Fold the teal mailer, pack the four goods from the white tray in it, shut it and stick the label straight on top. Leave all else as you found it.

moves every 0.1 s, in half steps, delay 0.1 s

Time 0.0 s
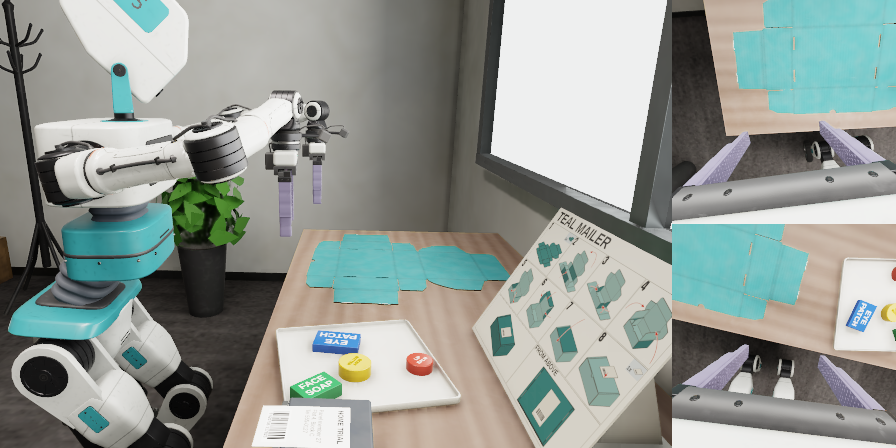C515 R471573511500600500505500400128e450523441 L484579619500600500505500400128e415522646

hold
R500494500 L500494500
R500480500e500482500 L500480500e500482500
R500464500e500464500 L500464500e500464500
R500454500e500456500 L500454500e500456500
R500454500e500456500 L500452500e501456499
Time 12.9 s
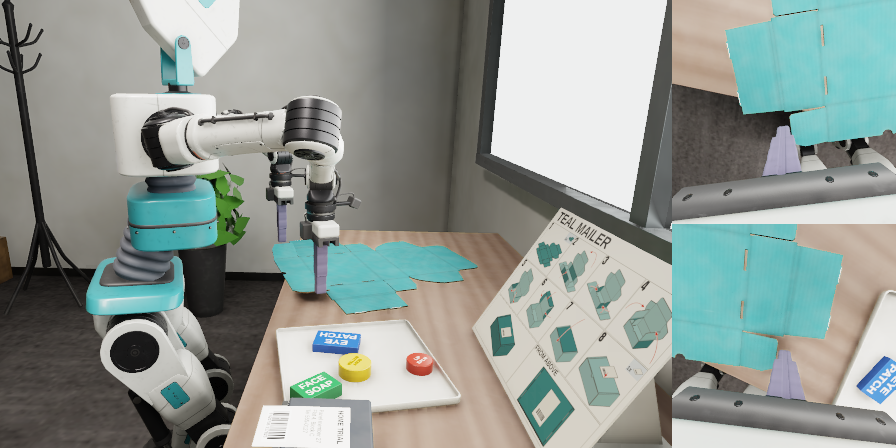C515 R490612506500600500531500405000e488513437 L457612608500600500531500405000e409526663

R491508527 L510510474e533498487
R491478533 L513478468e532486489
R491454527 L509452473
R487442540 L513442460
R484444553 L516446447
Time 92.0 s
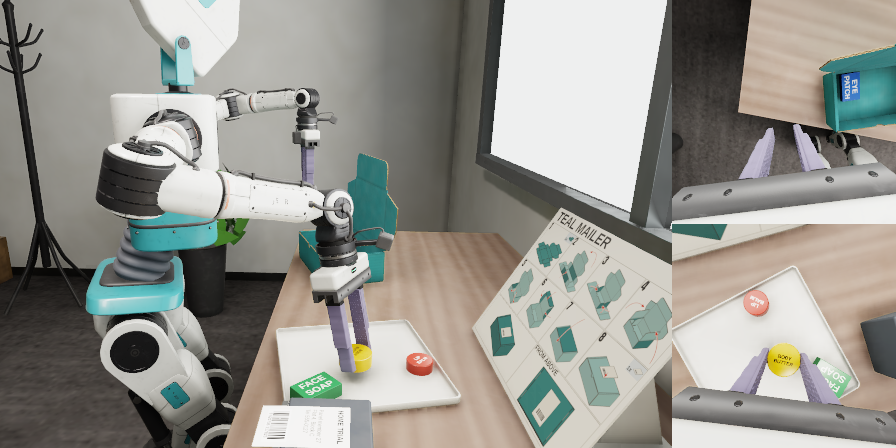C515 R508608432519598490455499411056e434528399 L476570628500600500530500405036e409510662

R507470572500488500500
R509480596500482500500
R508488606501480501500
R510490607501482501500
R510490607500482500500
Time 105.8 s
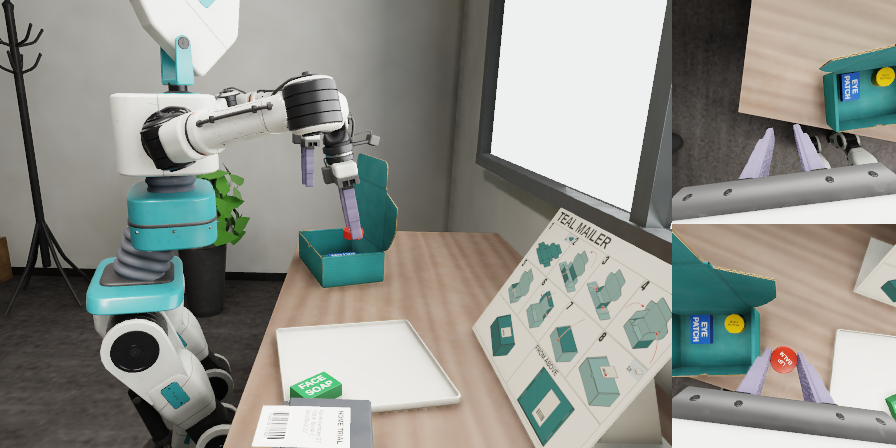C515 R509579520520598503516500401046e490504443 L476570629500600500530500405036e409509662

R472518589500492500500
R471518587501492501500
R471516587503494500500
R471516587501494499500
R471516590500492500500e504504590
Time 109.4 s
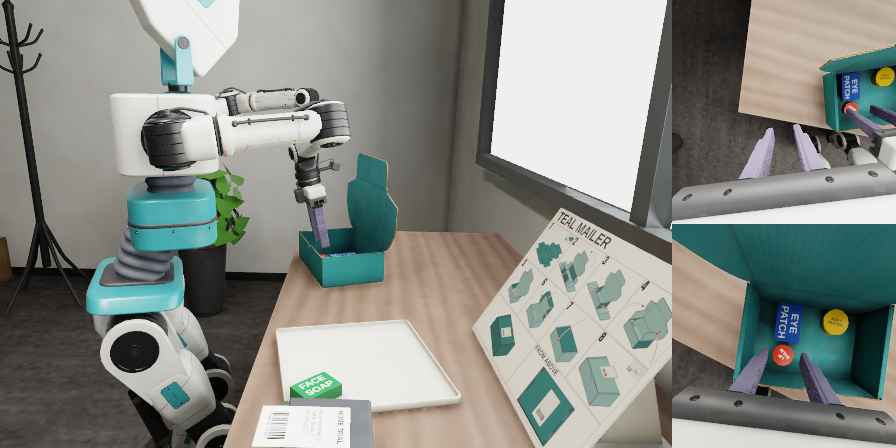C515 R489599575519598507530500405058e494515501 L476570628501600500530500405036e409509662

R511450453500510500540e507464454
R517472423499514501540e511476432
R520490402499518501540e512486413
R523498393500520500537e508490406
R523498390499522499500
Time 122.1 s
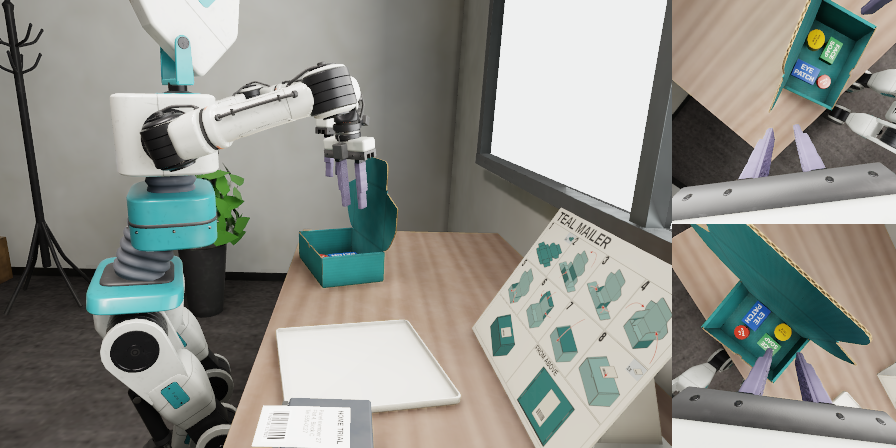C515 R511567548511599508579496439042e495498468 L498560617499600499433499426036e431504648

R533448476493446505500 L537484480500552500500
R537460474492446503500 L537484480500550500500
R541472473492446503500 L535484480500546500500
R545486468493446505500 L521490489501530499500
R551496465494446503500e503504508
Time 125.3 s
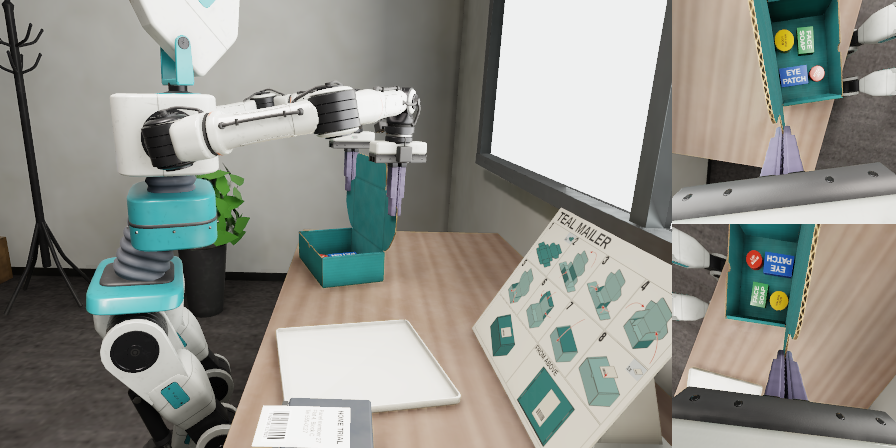C515 R534570533498600499596502527001e497507469 L509570610498600499406498466002e442510640

R465500500499584499500e495488482 L469500480501418501500
R465500506499586501500 L474500476500416503500
R468498511499586501500 L479498470500416503500
R469500515497586500500 L483498468500416503500e501488496
R473500521499584499500 L489500465500416503500e507486490
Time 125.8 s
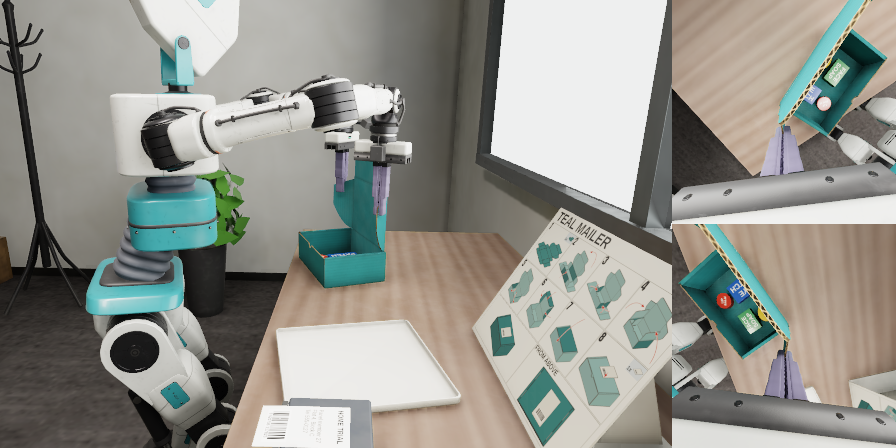C515 R524570534498600499587501451001e496504465 L502570604498600499458499409002e439509643

R476500526499584499500 L493500463501416501500e511488485
R481500529499584499500 L499498463500416503500e515490481
R484500529500578497500 L504500466500422500500
R488508516505548483500e494482492 L498508476502452486500
R487516502510516468500 L490516488507484471500
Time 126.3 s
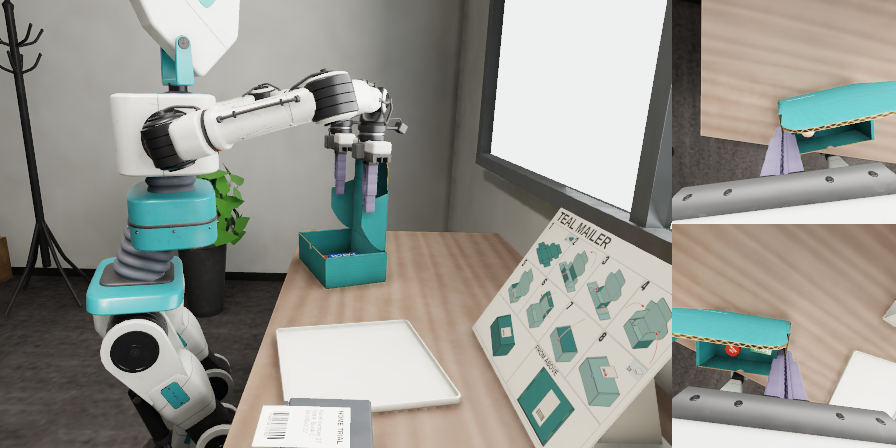C515 R519570541500600500530500405001e496501469 L501570595501600500531500405002e441505639

R487520496510502463500 L487520493510498466500
R490524496511500461500 L489524498511500464500
R491526498511500461500 L491528498510500463500
R494528497508500461500 L493530499510500463500
R497530497508500461500 L496534499508500464500
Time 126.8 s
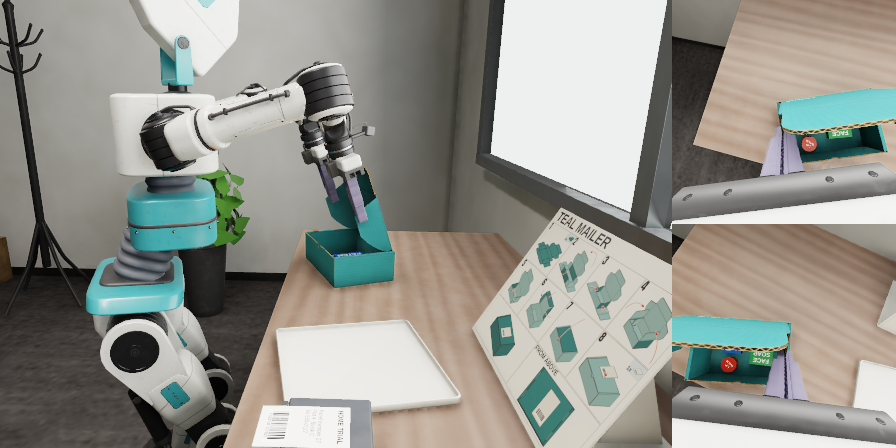C515 R515576540534593512528502404001e493499459 L498576593534593512534499406002e433505647

R500532497510502463500 L499536499510500466500
R501534499510502463500e509518517 L500538500510500466500e507524501
R503536500510500463500e514526529 L501540501510500466500e511532494
R507536501508502464500 L504540501510500466500e521544489
R509534502509502467500 L507538501509500470500
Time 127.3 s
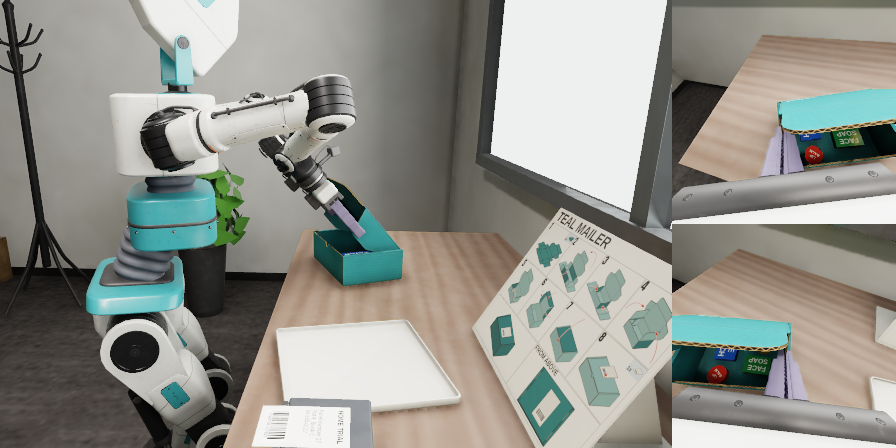C515 R515587539567571522529503404001e496506462 L497586593567570523534498406002e436514647

R507522501505500480500 L506526500504500481500
hold
hold
hold
L503506500499502501518
hold
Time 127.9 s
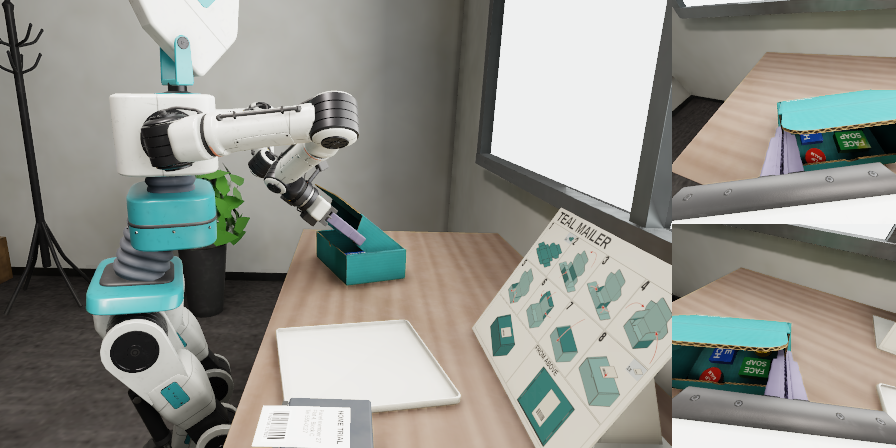C515 R515589540573564525530503405001e497511464 L498589593573563525534497406002e438518645

hold
L503504500
R501500501
R501498501500502497500
hold
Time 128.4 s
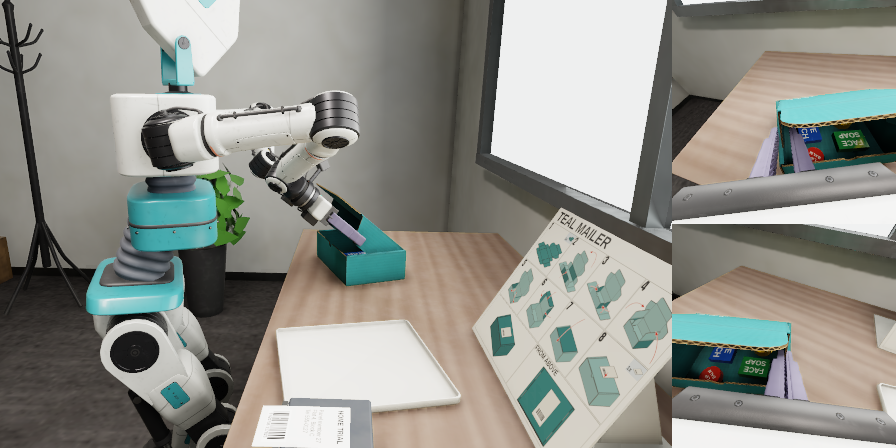C515 R515589540572565524530503405001e497511464 L498589593573564524533497406020e437519646

hold
hold
hold
L497498500500500503500
L481486494495498514500
L466472487491494527500
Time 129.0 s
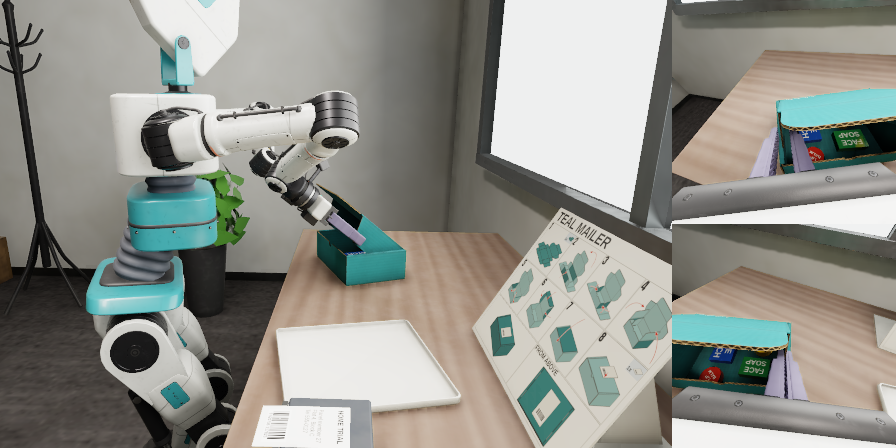C515 R515589540572565525530503405001e497511464 L497589593571566524533497406020e437518646

L462470494490494532500
L466478507489496533500e471462520
L473488529489498533500
L483494542484502532480
L508492535471506528500
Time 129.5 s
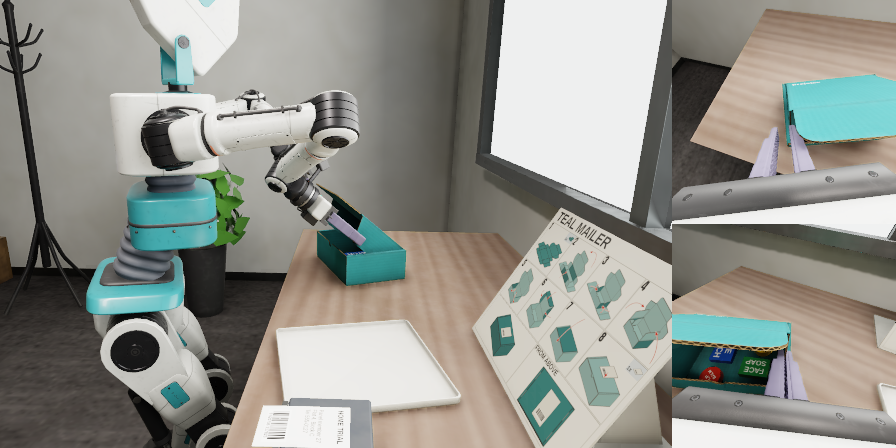C515 R515589540572565525530503405001e497511464 L488583595548586517537498407020e430509651

L533486523460510523500
L549478512453512519500
L558474505447514516500
L562470503445514515500
L562470500447512513500
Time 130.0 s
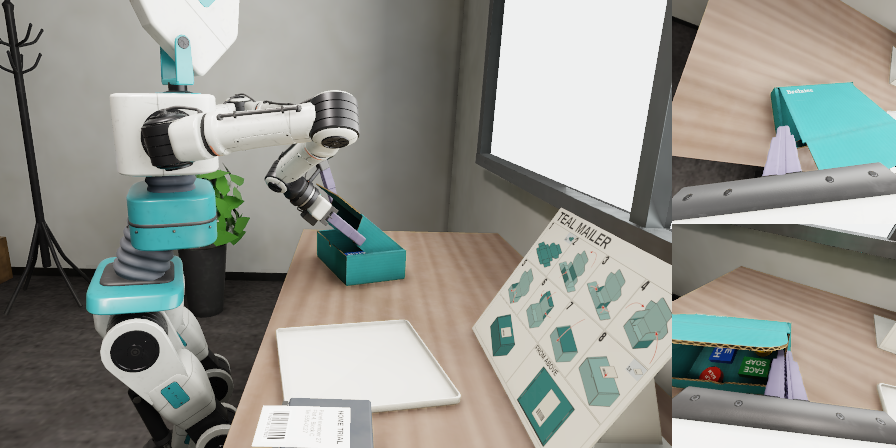C515 R515589540572565524530503405001e497511464 L500577600529592474531465411000e417513659

L554476482458510510500
L546484459469508507500
L537494433483504504500e548504468
R501500499500502497518 L531504417
L529506407
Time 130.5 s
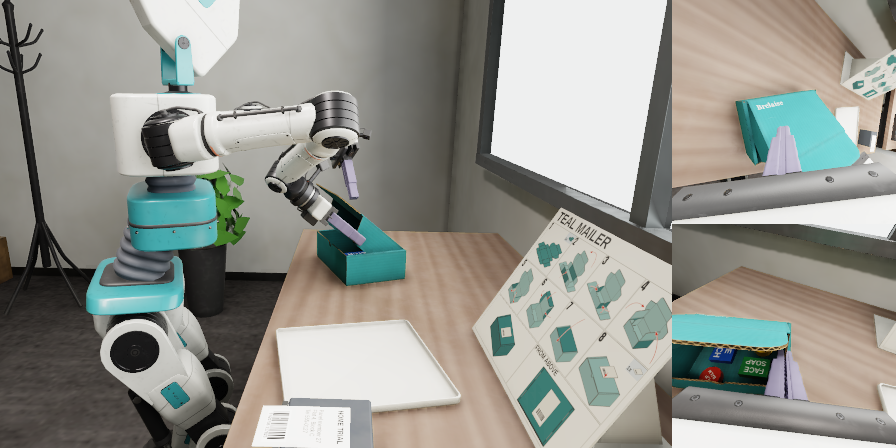C515 R515590540572565525530503405001e497511464 L514573587520582446529442423000e431519651

L527506405
L526508407
L523508413
L514508434e528494466
R499498499499500501500 L504512460
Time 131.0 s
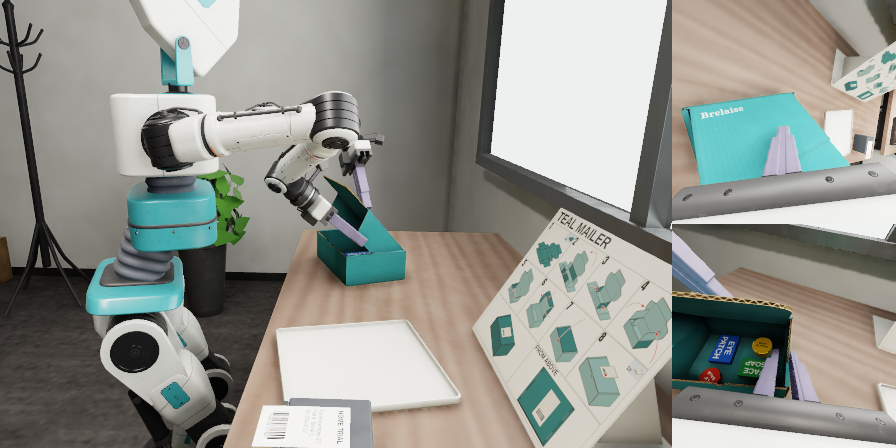C515 R516589540573564524529503404019e497511465 L520575565520582446529443423000e442519641

R487484493493498513500 L495514479
R475472485490496526500e486450465 L488514489
R475472477490496532500e481450450 L493510496
R485478469489496533500e476458443 L496506499
R500490459490498534500e473474437
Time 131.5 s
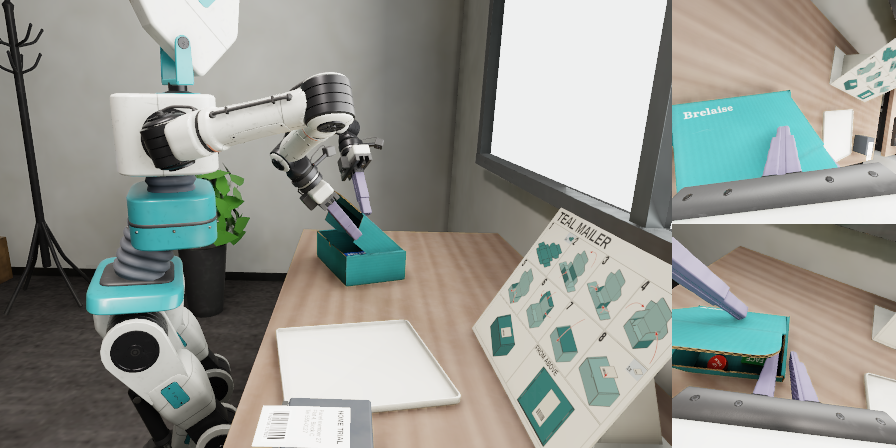C515 R511584536559578520531501405019e494503458 L519577561520582446529443423000e443518639

R507496452492498536480e472486436 L497506500
R484500461495498541500 L490516496
R452500478501496550500 L480526492
R430498493506494555500 L474536493
R419498499509494558500 L474542493
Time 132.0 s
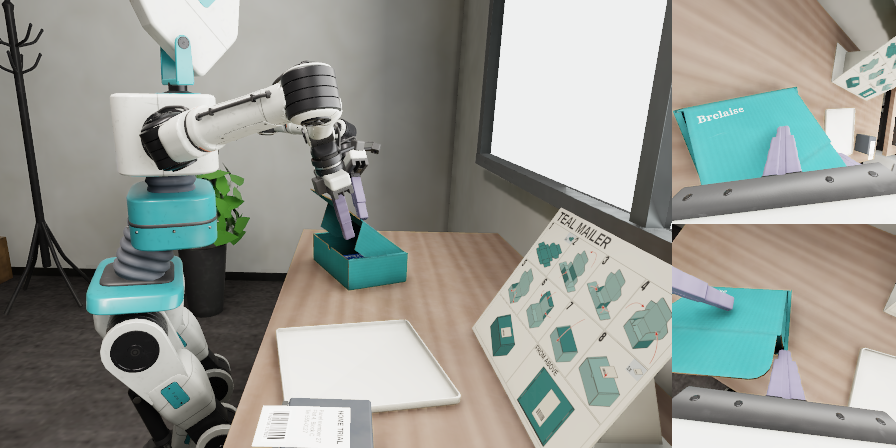C515 R503583527517597519532513406000e487501440 L516582559521581446528442424000e442521641

R415496503509492558500 L479542494
R418494512508492556500 L484544494
R430500525503496552500e518520525 L491538498
R444504543499498548500e530518553 L494536497
R457510564493498546500e542522585 L500530497
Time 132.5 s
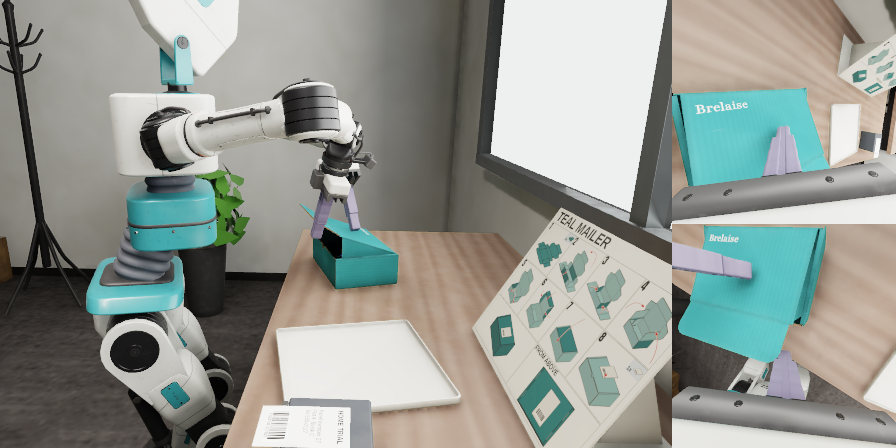C515 R485583529471593523525531408000e488507440 L512588559520582446528442423000e441523642

R469514578489498541500
R476518584487500540500 L498518490
R482518579489502536500
R492512553494502521500
hold
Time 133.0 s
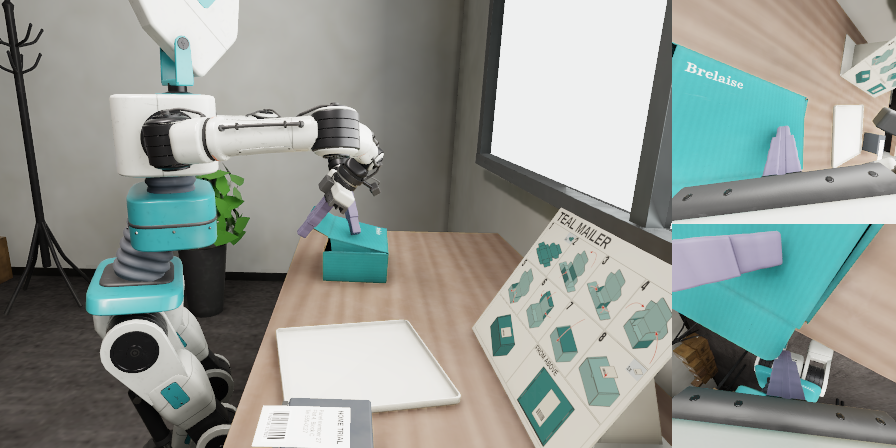C515 R476587547437577512515527405000e498517468 L512590559521582446528443423000e441524642

R503500508
R504500504
R503500503
R495500493501504499500
R484500485501508499500
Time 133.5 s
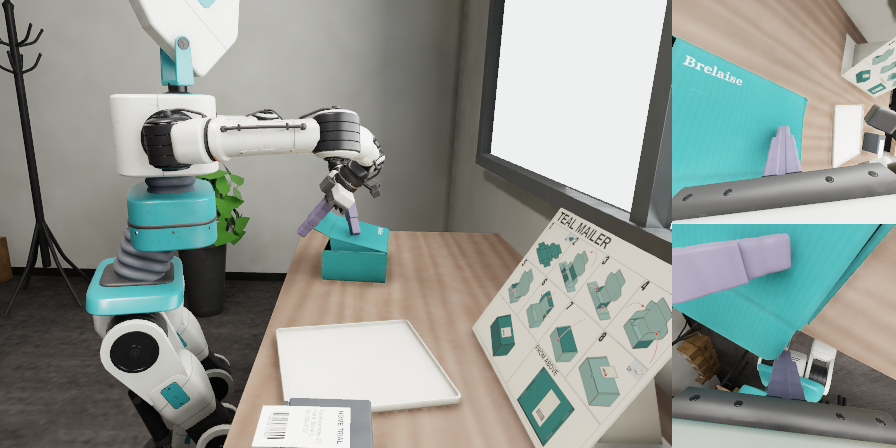C515 R476587547437577513514528405000e498518468 L512590559521582446528443423000e441524642

R474500490499520499500e493486458
R472498501499534499500 L500502500500502500500
R471494508500540500500 L500502497500512500500
R472494512500542500500 L500502497500524500500
R478496521500538500500 L498502496500528500500
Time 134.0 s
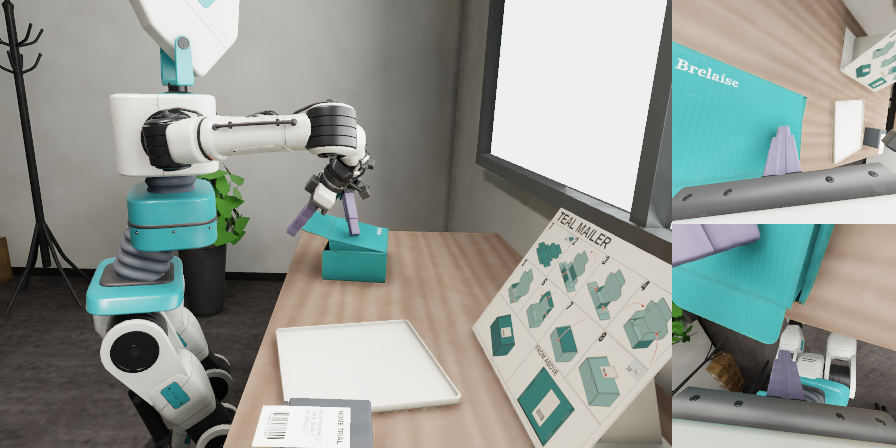C515 R468586547445577532484528405000e495514454 L512591558515582444521443421000e442526640

R486496530500532500500 L500502497500528500500
R499500543500520500500e505490521 L500502497499528499500
R512502555500508500500e512492546 L500500497499528499500
R517502562 L500500497500528500500
R518502563 L499500499501526499500
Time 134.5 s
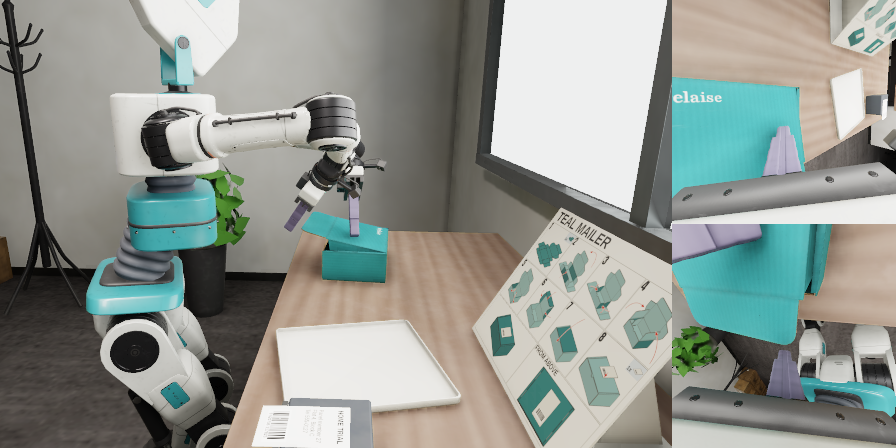C515 R468586558452578540469528409000e496512457 L511591557501581442501442419000e446529635

R521502563 L499500499501516499500
R518504560
R510502536
hold
hold
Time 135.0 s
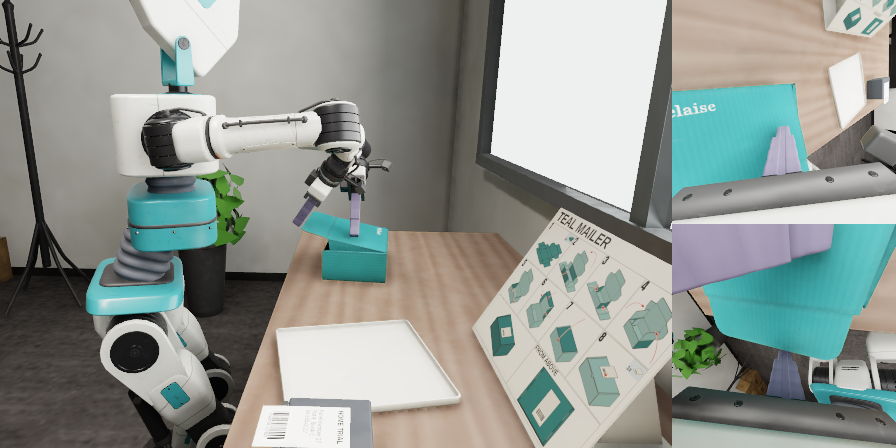C515 R472586572451577540469528409000e498514472 L511591557495582442493442419000e449530632

R500500500
L501502501
L502502504 B499500499
R500500503 B499500496
R499500504 L500500506500498500500 B499500493
R500500506500498500500 L500500506 B499500491
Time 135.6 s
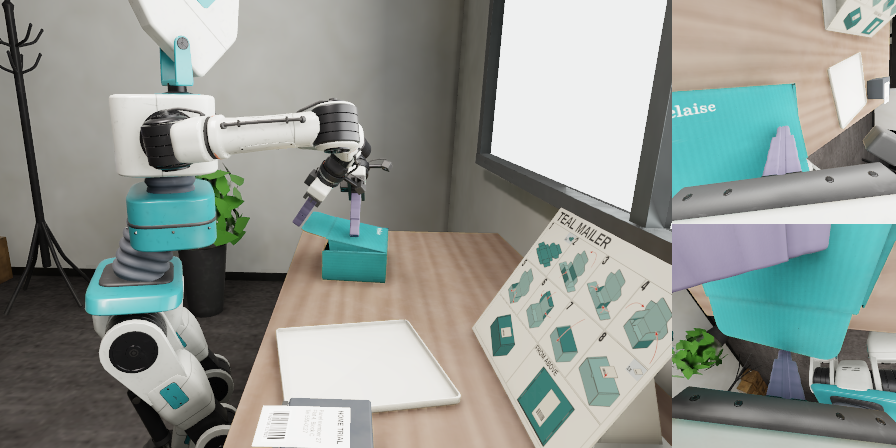C515 R472586571452577541468528409000e497514471 L511591556495582443493442419000e449530631

R499500507500496500500 L500502511500498500500 B499500489
R496500510500496500500 L499500516500496500500 B499500487
R496500513500496500500 L499500518500496500500 B499500485
R496500516500496500500 L499500521500496500500e492492514 B498500483
R495500517500494500500 L500500524500494500500 B498500481
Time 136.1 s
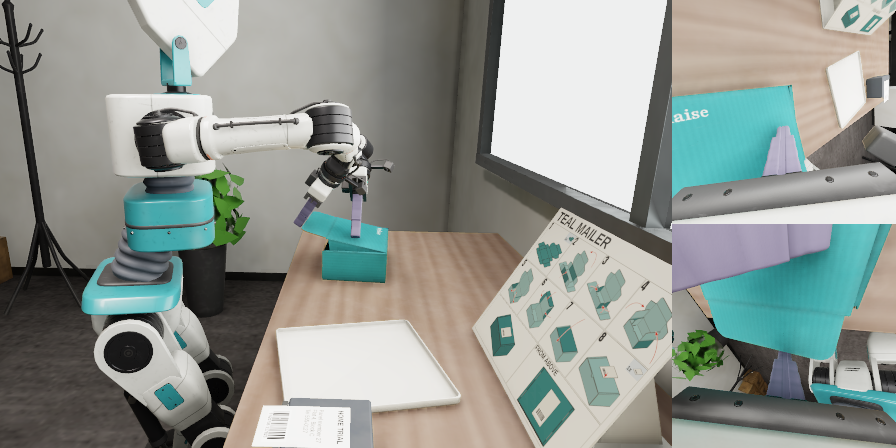C515 R472586570452577542467528410000e495515470 L512591554494582443491442419000e451530631

R496500519500494500500 L498500528500492500500 B498500480
R497500521500494500500 L498502531500492500500 B498500479
R495502523500492500500 L499500534500494500500 B497500478
R491500524500492500500 L497500535500492500500 B497500478
R491500524500492500500e500500530 L497500535500492500500 B497500477
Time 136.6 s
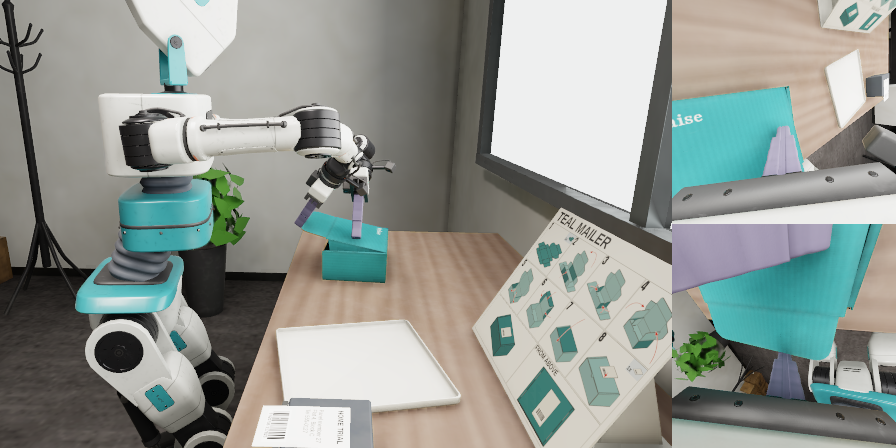C515 R473586569453577542466528410000e488517469 L512591552493582443490442419000e454529633

R494500527501492499500e500500533 L499500537500492500500 B498500477
R494500527500492500500e500502535 L497500538500492500500 B498500477
R494500527500490500500 L496500540500492500500 B498500478
R494500527500492500500 L496500540500492500500 B498500479
R493502526500492500500 L497500538500490500500 B498500480
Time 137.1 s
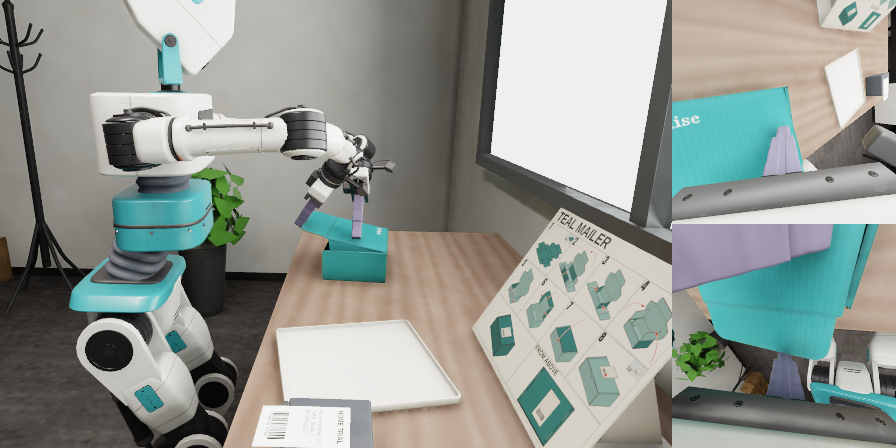C515 R473586568453577542466528410000e483517470 L512591552493582443490442419000e456529634

R494502524501492499500 L497500535500490500500 B498500482
R494500524501492499500 L497500533500492500500 B498500483
R494500524500494500500 L498500531500494500500 B498500485
R494500521500494500500 L497500530500494500500 B498500487
R492500517500494500500 L497500527501494501500 B499500489
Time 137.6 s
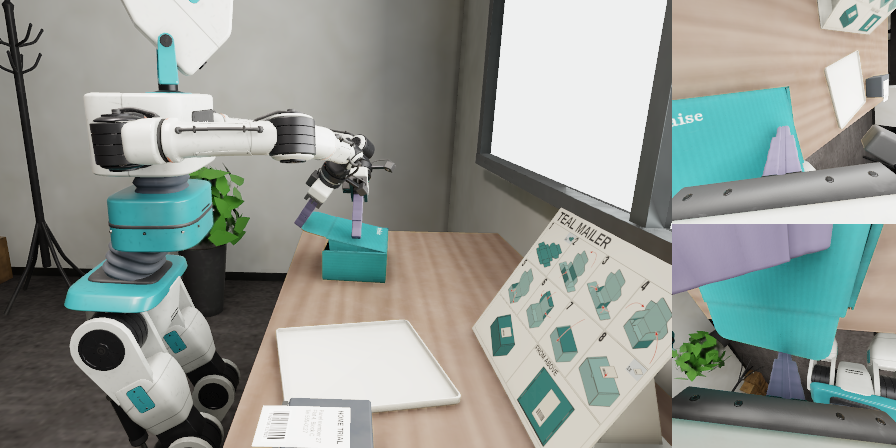C515 R473586569452577542466528410000e477520473 L512591553494582443491442419000e457529638

R494500516500494500500 L497500521501496501500e491490513 B499500492
R496500513 L496502519500496500500 B499500494
R495500509500498500500 L496500516
R496500507500498500500 L498502514500498500500 B500500499
R498502509500498500500 L499502510
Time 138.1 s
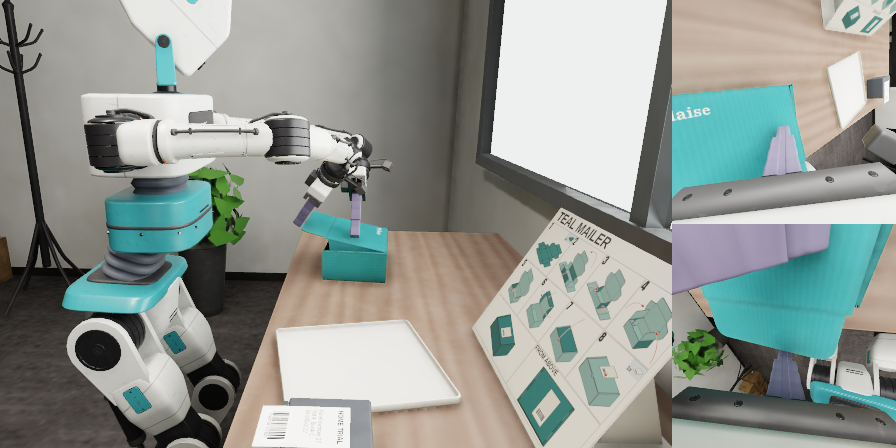C515 R472586571452577541468528410000e475521475 L511591556495582443492442419000e455528640

R499500504500498500500 L499502507500498500500
R499500501
hold
hold
R510502501 L500500500500500500500
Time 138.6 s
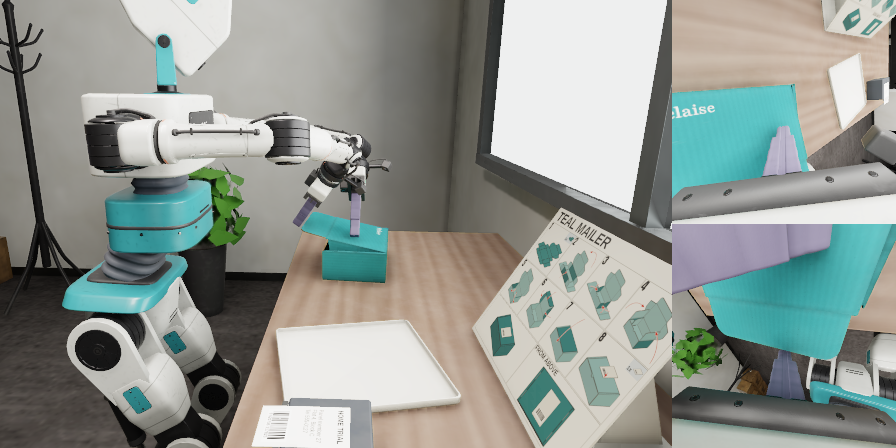C515 R472586571451577541469528409000e475521476 L511591556496582442493442419000e455528641

R517504499
R514510499
R508514500500500500500 L504498501
R508510500 L524484503
R506504500500500500500 L550470505503502500500
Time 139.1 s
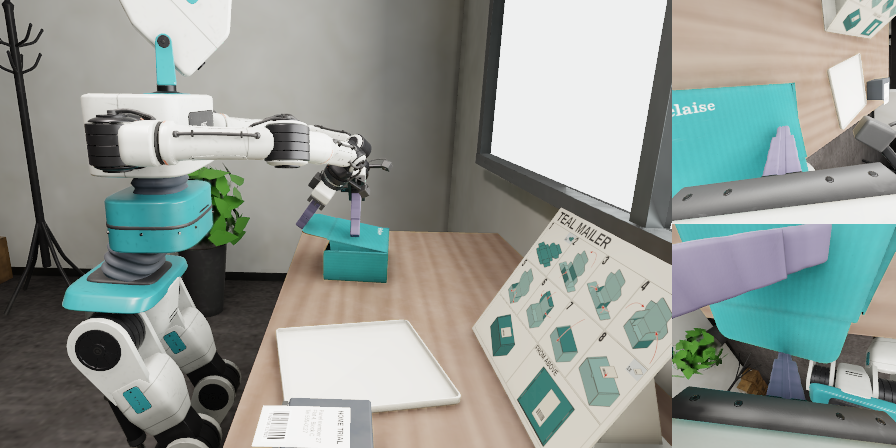C515 R474588572451577541469528409000e475523477 L512591557496582442493442419000e455528641

L574484511506504500500
L588506513506504500500
L587518515506502500500
L581520515504502498500
L564536513504502498500
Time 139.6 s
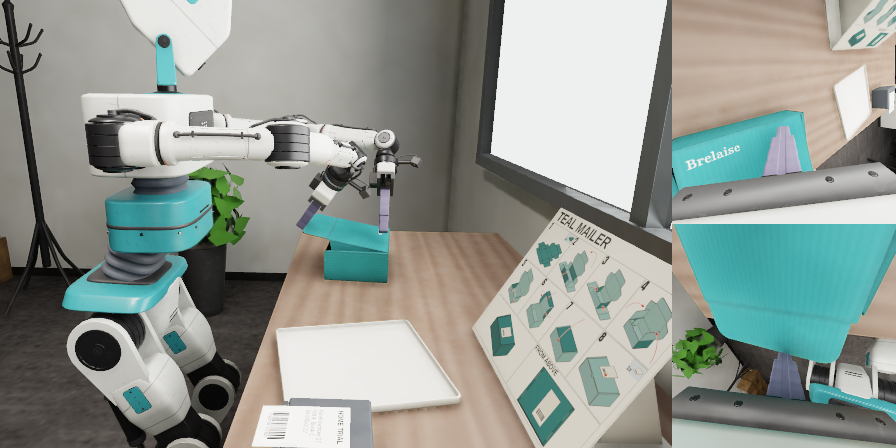C515 R474588572450577541469528409000e475523478 L535590561494584446490446417000e468528621

L540560507
L517558505
L499540504
L489518503501500499500e495500520
L486508503
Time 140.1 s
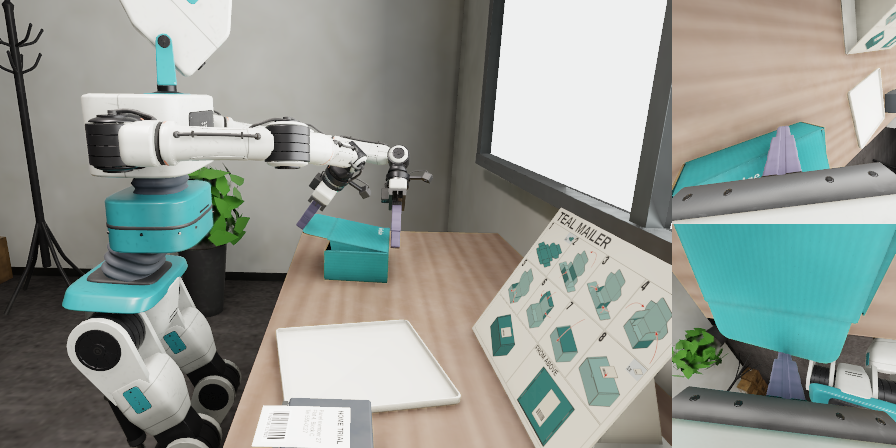C515 R474588572450577541469528409000e475523478 L539601562493585447490447416000e471534612

R507508498498500493500 L490500502
R510516498496500483500 L493502502
R522522496496502472500
R535526494496502461500
R553524492494502456500e497452494
